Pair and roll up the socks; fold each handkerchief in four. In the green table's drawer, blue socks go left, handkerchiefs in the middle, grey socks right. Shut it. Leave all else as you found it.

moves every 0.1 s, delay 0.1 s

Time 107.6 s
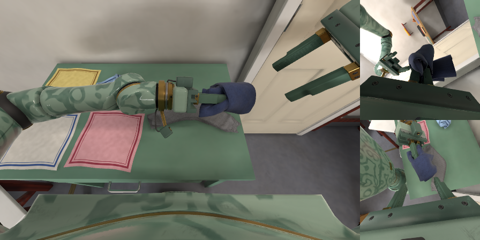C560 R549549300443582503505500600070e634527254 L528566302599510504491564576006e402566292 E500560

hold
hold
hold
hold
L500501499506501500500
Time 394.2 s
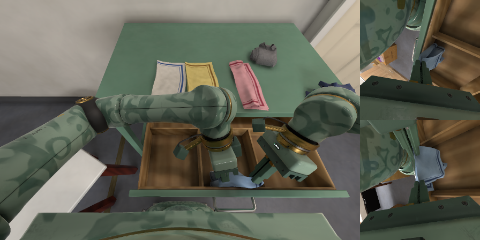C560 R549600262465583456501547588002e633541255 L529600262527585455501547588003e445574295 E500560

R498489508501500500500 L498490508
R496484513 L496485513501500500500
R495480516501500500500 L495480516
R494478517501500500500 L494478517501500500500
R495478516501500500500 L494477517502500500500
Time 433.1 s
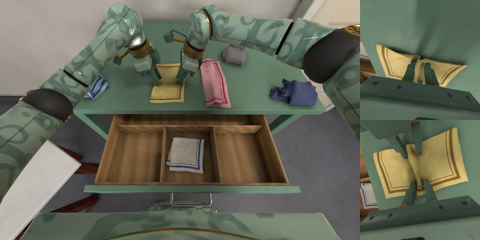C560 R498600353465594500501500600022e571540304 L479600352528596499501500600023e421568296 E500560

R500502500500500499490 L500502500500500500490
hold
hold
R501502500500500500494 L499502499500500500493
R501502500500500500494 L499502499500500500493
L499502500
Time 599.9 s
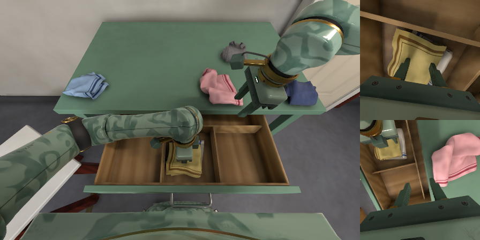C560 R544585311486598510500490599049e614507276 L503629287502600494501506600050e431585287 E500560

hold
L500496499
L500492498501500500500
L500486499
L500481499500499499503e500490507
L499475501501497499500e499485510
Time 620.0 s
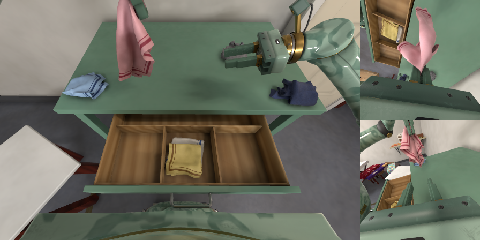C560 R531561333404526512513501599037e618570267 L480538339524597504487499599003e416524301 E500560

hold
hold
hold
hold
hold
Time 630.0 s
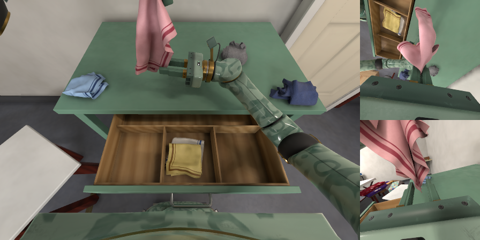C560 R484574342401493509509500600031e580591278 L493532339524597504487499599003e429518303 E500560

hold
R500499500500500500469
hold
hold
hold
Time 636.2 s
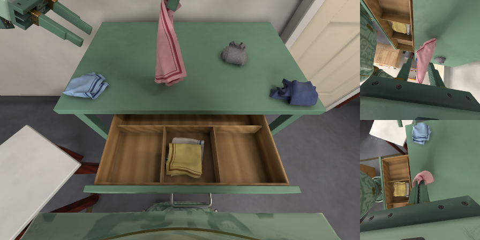C560 R494534340453588496492500600002e573513301 L443547334574567494509500600041e387554282 E500560

hold
hold
hold
hold
hold
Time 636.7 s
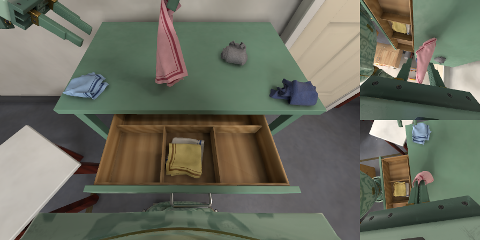C560 R494534340453588496492500600002e573513301 L443547334574567494509500600041e387554282 E500560

hold
hold
hold
hold
hold
hold
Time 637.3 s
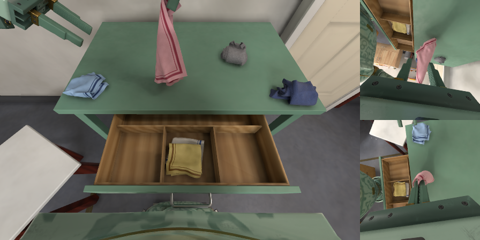C560 R494534340453588496492500600002e573513301 L443547334574567494509500600041e387554282 E500560

hold
hold
hold
hold
R500499499500503500500
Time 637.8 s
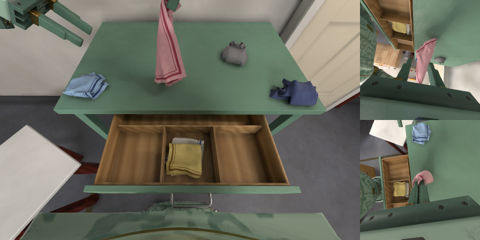C560 R494534340453588496492500600002e573513301 L443547334574567494509500600041e387554282 E500560

R500499500500507500500
R500498501500511500500
R500498502500514500500
R501497502500516500500
R501497502500516500500
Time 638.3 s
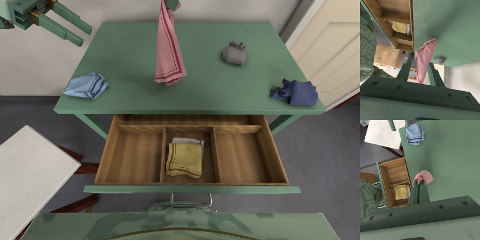C560 R494534341454589504511500599002e575513300 L443547334574567494509500600041e387554282 E500560

R501498502500516499500
R500498502500516499500
R501498502500516500500
R501498502500517500500
R501498502500516500500
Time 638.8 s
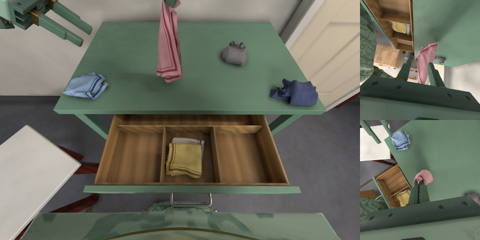C560 R495533342458589517540501592002e577512300 L443547334574567494509500600041e387554282 E500560

R501498503500516499500 L500499499
R502499503500516499500
R502499502500516499500
R501498502500516500500
R501498502500516500500
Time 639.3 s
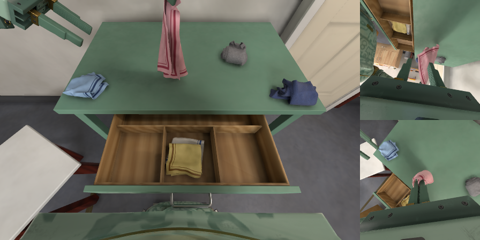C560 R495532344466590529566501575002e575509299 L443547334574567494509500600041e386554282 E500560

R502499502500516499500
R502499502500516499500
R502498502500516499500
R502498502500516500500
R501499502500516500500
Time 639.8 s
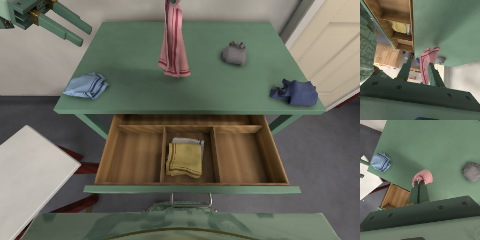C560 R496532346477590537585500553002e572506299 L443547334574567494509500600041e387554282 E500560

R502499502500516500500
R502499502500516500500
R502499502500516500500
R501499503500516500500
R501499503500517500500e488497500
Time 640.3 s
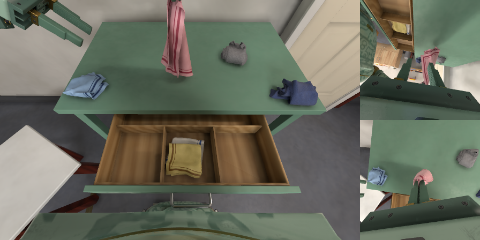C560 R497532347489590541597501525002e567503298 L443547334574567494509500600041e387554282 E500560

R501499502500516499500
R502499502500516499500
R501499503500516500500
R501498503500516500500
R501499502499516500500
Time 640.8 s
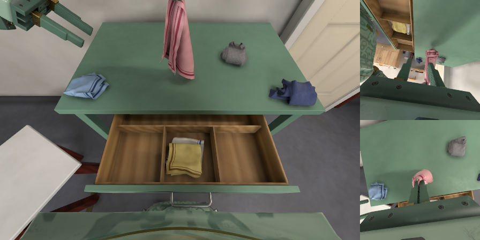C560 R498532349502591542600500495002e560501298 L443547335574567494509500600041e387555282 E500560

R501499502500516500500
R502499502500516500500
R501499502500516500500
R501499503500516500500
R501499502500516500500
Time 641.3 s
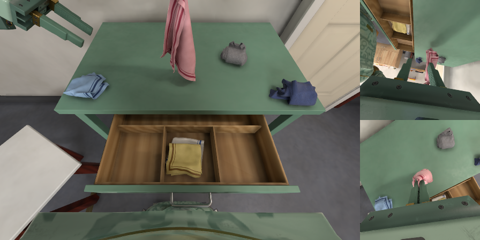C560 R498532351514591539594500465002e552500296 L443547335574567494509500600041e387555282 E500560

R501499501500513500500
R501499501500509500500
R501499500500505500500
R500499500
hold
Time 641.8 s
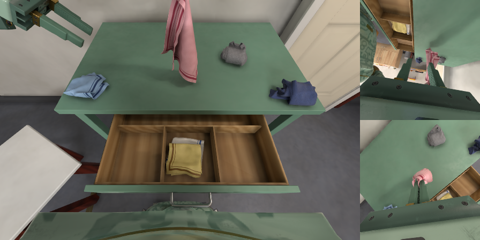C560 R499532352520591535586500449002e548499295 L443547334574567494509500600041e387555282 E500560

hold
hold
hold
hold
hold
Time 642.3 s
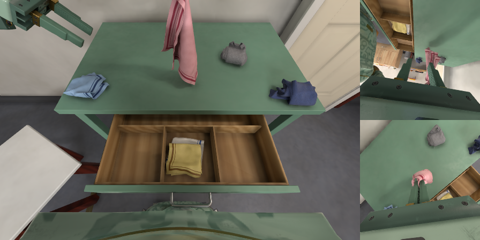C560 R499532352520591535586500449002e548499295 L443547335574567494509500600041e387555282 E500560

hold
hold
hold
hold
hold
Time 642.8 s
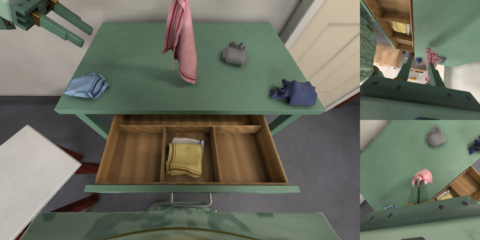C560 R499532352520591535586500449002e548499295 L443547335574567494509500600041e387555282 E500560

hold
hold
hold
hold
hold
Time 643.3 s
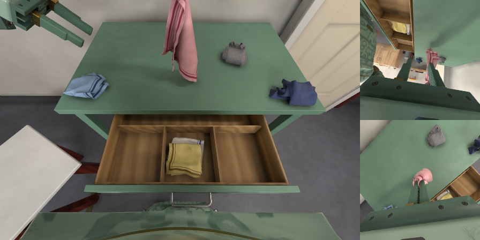C560 R499532352520591535586500449002e548499295 L443547335574567494509500600041e387555282 E500560

hold
hold
hold
hold
hold
hold
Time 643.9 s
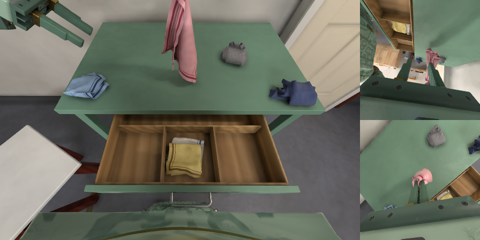C560 R499532352520591535586500449002e548499295 L443547335574567494509500600041e387555282 E500560

hold
hold
hold
hold
hold
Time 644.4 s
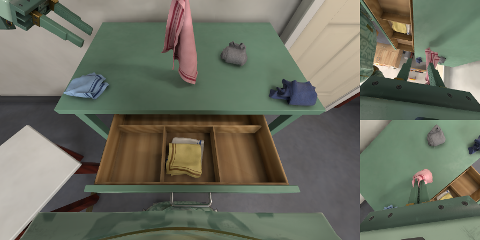C560 R499532352520591535586500449002e548499295 L443547335574567494509500600041e387555282 E500560

hold
hold
hold
hold
L501501500499498501500
L503505502498495503500
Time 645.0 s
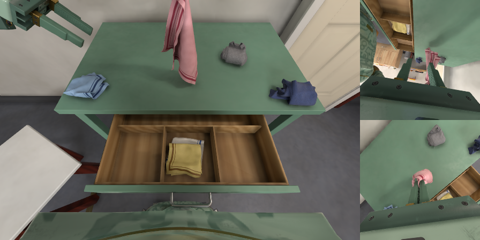C560 R499532352520591535586500449002e548499295 L443548335574567494508500600041e387555282 E500560

L504510505496492505500
L505515508495488507500
L507519511495483510500
L508523513495479511500e498502499
L508525515496476511500e497501498
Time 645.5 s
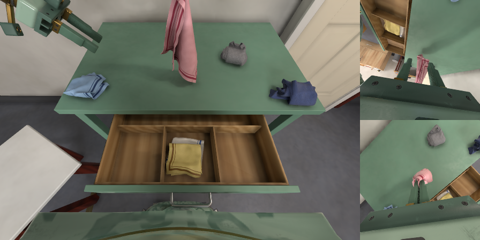C560 R499532352520591535586500449002e548499295 L447556340563577506481508598041e387556282 E500560

L507526518499473510500e498503498
L507525520502472509500e499503498
L508523520505471507500e499504498
L510519520509473505500e499504498
L512515519512475502500e499504497
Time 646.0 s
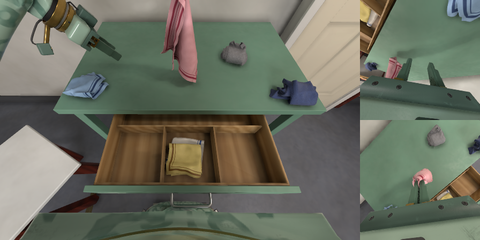C560 R498531351520591535586500449002e548499295 L451568349543584533438501579041e387556281 E500560

L515509517515478498500e499504497
L518503513517481494500e498504496
L523499508518486491500e498505496
L526494503518491490500e499504497
L529491497518495488500e499504497
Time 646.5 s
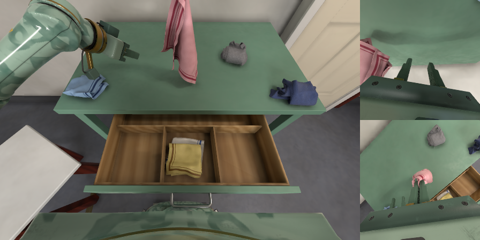C560 R498532351520591535586500449002e548499295 L460572357531567567415489551041e387558280 E500560

L531489491516499487500e498504497
L531488487514502487500e498504497
L528489485511504488500e499503497
L525490484509505489500e498502497
L520492485507505491500e498502497
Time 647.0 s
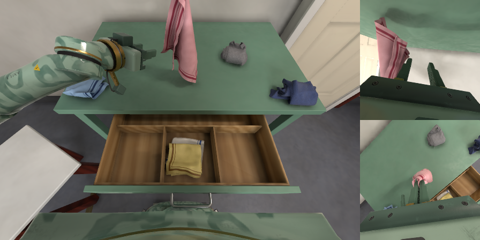C560 R499532351520591535586500449002e548499295 L477566351545538581413497550041e386560279 E500560

L515494488505504493500e499502498
L509496492502503496500
L504498495
hold
hold
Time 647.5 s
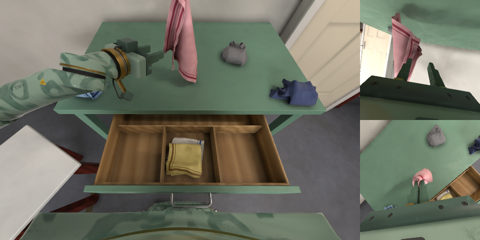C560 R499532351520591535586500449002e548499295 L481565347551531580416500553041e386561278 E500560

hold
L502500502501500500497
L504501505501500500496
L507502508500500500500
L509503510
L509503511
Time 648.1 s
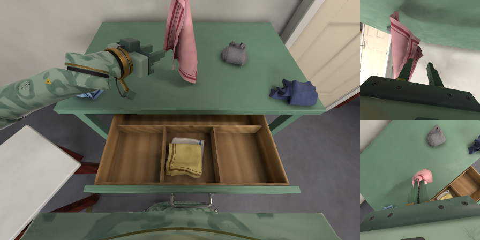C560 R499532351520591535586500449002e548499295 L483565349551531580416500554037e388562280 E500560

L509503511500500500497
L509503511
L509504511
L507503509
L505502506
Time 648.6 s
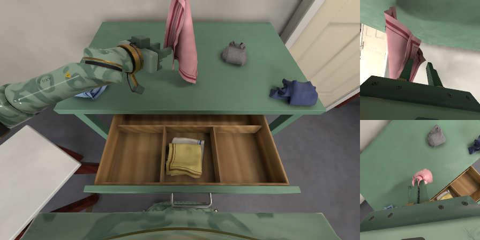C560 R499532351520591535586500449002e548499295 L488568357551531580416500554034e395564285 E500560

L503500502
hold
hold
hold
L500500499500500500465
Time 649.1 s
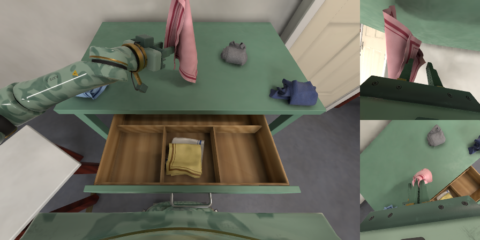C560 R498532351520591535586500450002e548499295 L489568358551531580416500554034e395564285 E500560

hold
hold
L500499500
hold
hold
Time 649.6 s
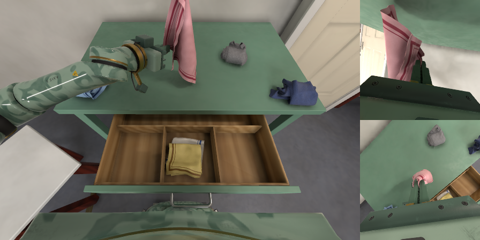C560 R499532351520591535586500449002e548499295 L489568358551531580416500554002e395564285 E500560

hold
hold
hold
hold
hold
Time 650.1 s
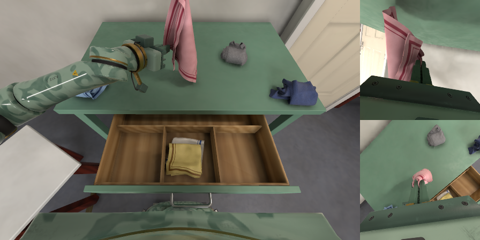C560 R499532351520591535586500449002e548499295 L489568358551531580416500554002e395564285 E500560

hold
hold
R500499499500497500500 L498498498499502501500
R500499498499493500500 L495497498498504502500
R500500497499489500500 L492496497497506503500
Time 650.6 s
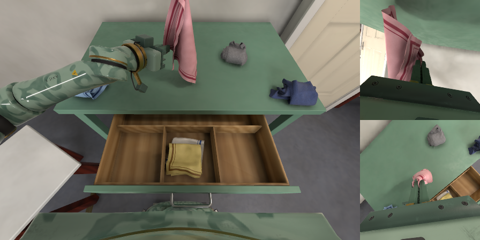C560 R498532351519591536588500452002e549499295 L489568357552532579417500555002e394562285 E500560

R500500497499486500500 L490494496496507504500
R500500497499484500500 L489493495496508504500
R500499496499484500500 L489493495496509504500
R500499496499484501500 L489493495496509504500
R500500496499484501500 L489493494496508505500
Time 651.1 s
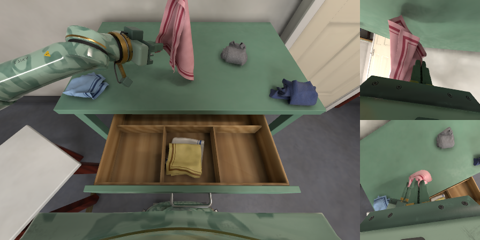C560 R498532350509592538597499477002e557500297 L483565356560541569425499566002e386550283 E500560

R501500496499484500500 L489493494495508505500
R500500495499484500500 L489492494495508504500
R500500495499484500500 L489492494496508504500
R500500495499485500500 L490493494496508504500
R500499495499485500500 L490492494495508504500
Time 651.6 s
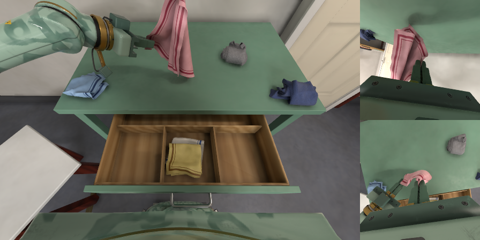C560 R498532348498593538600500507002e564501297 L477561353565551556435499576002e382541280 E500560

R500500494499484500500 L490491493495508505500
R501500493499484500500e511508503 L490491492496509506500
R502500493498484499500e509505501 L490492492497509506500
R502500494498485499500e508503499 L490492492497508507500
R501500493498485499500e506502501 L489491492497508507500
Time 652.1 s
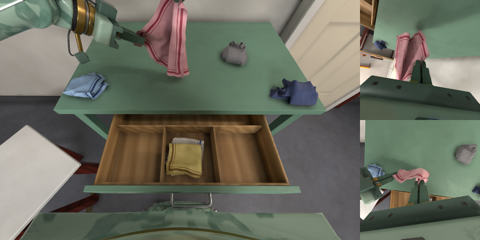C560 R499532345488593534594499533002e568504298 L472557349567560543447499585002e380537279 E500560

R502500492497484498500 L490490491497508507500
R502500492497484498500 L490490491497508507500
R502500492498485498500 L490490491497508508500
R503500492498485498500 L489490491496508508500
R503500492497485498500 L490490490496508507500
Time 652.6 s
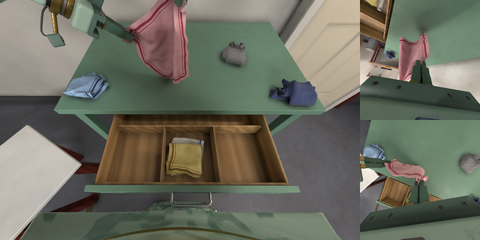C560 R500533342482595525579499561002e572505298 L466552344563572528462498592002e381530279 E500560

R502500491497484498500 L490490490497508507500
R501500491498484498500 L490490490497508507500
R502500490498484498500 L490490489497508508500
R502500490497485498500 L491489489497507508500
R502500490498485498500 L491489489498507508500
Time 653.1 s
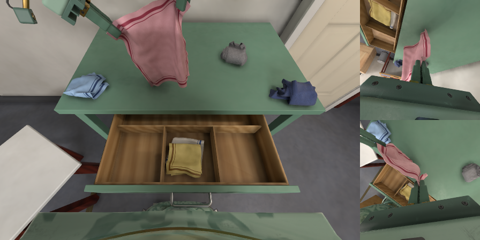C560 R501533338480597516560499580002e573504298 L460548340557581516474499597002e382526280 E500560

R502501490500485496500 L491490490500507509500
R502501490501485494500 L491490489501506509500
R502501490501486494500 L491490488502505510500
R502501490502486494500 L491489488503506510500
R502501489502485494500 L492489488502506510500
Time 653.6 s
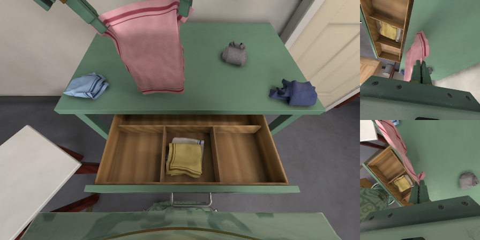C560 R502534332485598511533495594002e573501296 L455542333543590511487494599002e383518279 E500560

R501501488502485493500 L492490487502505510500
R501501488502486493500 L492490487502505510500
R501501488502486494500 L493489487502506510500
R502501491501489495500 L494491490502505508500
R502501493501492496500 L496493492502503506500
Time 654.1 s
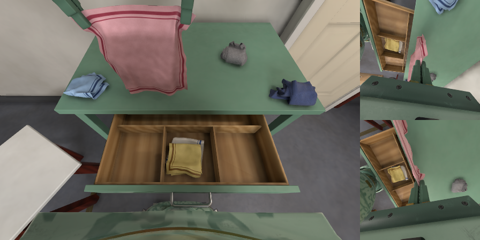C560 R502535326493599512506489599002e572498295 L451536327528596511499489599002e384512278 E500560

R500500496500496498500
L498498498
hold
hold
hold
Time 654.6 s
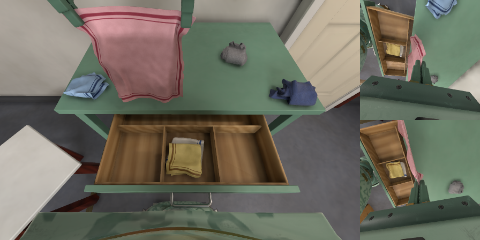C560 R502535325495599512501488599002e571497294 L450535325524596512501488599002e384511277 E500560

hold
hold
hold
hold
hold
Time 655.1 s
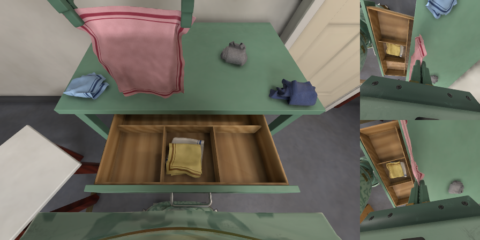C560 R502535325495599512501488599002e571497294 L450535325524596512501488599002e384511277 E500560

hold
hold
hold
hold
hold
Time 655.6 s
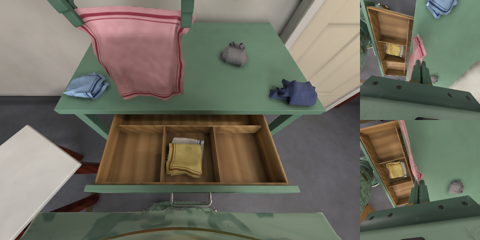C560 R502535325495599512501488599002e571497294 L450535325524596512501488599002e384511277 E500560

hold
hold
hold
hold
hold
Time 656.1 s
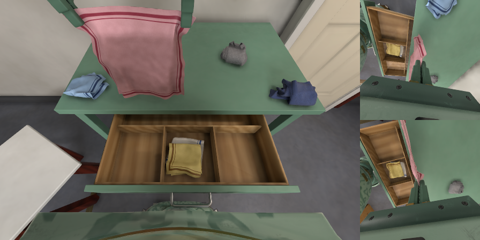C560 R502535325495599512501488599002e571497294 L450535325524596512501488599002e384511277 E500560

hold
hold
hold
hold
hold
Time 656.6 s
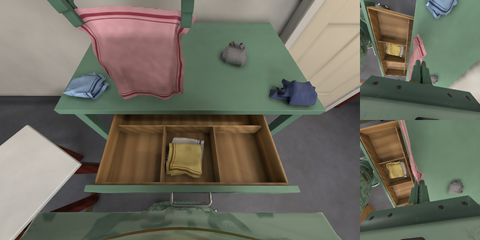C560 R502535325495599512501488599002e571497294 L450535325524596512501488599002e384511277 E500560

hold
hold
hold
hold
hold
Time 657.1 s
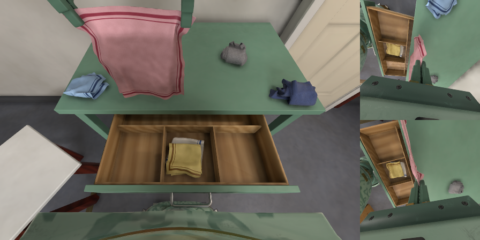C560 R502535325495599512501488599002e571497294 L450535325524596512501488599002e384511277 E500560

hold
hold
hold
hold
hold
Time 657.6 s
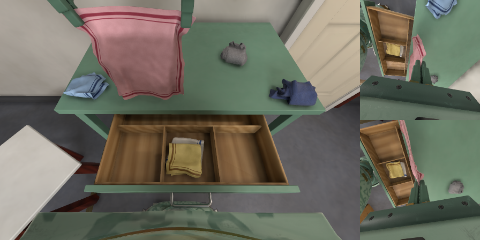C560 R502535325495599512501488599002e571497294 L450535325524596512501488599002e384511277 E500560

hold
hold
hold
hold
hold
